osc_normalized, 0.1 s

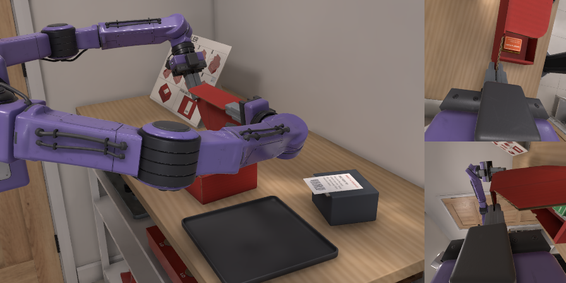R 612 -115 224, 3 100 0, 10 0 -100, 2. L 666 158 181, -1 -54 -84, -100 2 -1, 6. Base. Camera 26 -1025 596, 46 80 -39, 86 -51 -3

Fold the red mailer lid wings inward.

[0.004, 0.000, 0.023, 0.006, 0.138, 0.000, 0.36, 0.000, 0.000, 0.000, 0.000, 0.000, 0.000, 0.91, 0.000, 0.000, 0.000]
